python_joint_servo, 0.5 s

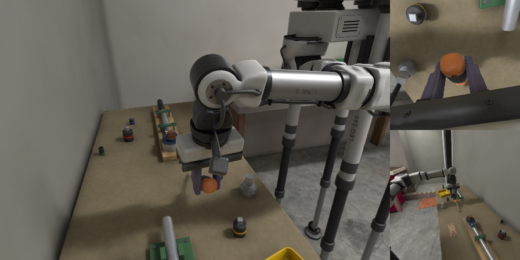R joints -84 97 83 90 73 95 -99, 674 303 77, 1 -18 -98, 100 2 0, 30. Torso joints 583. Camera 799 677 392, -24 -87 -44, -96 29 -4
arm.servo_j([-1.460, 1.686, 1.449, 1.569, 1.280, 1.661, -1.736])
arm.gripper.move(0.030)
torso.move(0.583)

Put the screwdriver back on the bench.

arm.servo_j([-1.467, 1.671, 1.550, 1.631, 1.437, 1.575, -1.760])
arm.gripper.move(0.028)
